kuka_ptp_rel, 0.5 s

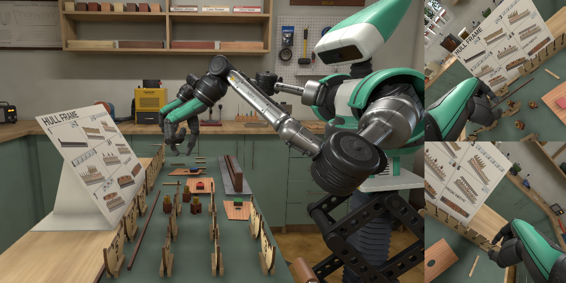R joints 111 28 -103 65 83 -59 36, 698 -141 148, -1 -1 -100, 100 9 -1, 4, tips 15 33 124, 16 59 125, 6 44 74, -10 40 66, -21 39 59. L joints 65 47 -33 103 48 -96 35, 573 267 170, -1 0 -100, -100 -8 1, 4, tips 15 -33 124, 16 -59 125, 6 -43 74, -10 -40 66, -21 -39 60. Torso joints 242. Base. Camera 442 970 335, 8 -98 -19, -100 -8 1

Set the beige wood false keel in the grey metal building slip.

R: PTP_REL {A1 -3.78, A2 -2.61, A3 2.17, A4 -11.22, A5 2.76, A6 1.96, A7 -10.12}
R: GRIP(6.1)
L: PTP_REL {A1 8.41, A2 -18.66, A3 -9.42, A4 -21.90, A5 -10.99, A6 5.86, A7 1.15}
L: GRIP(6.1)
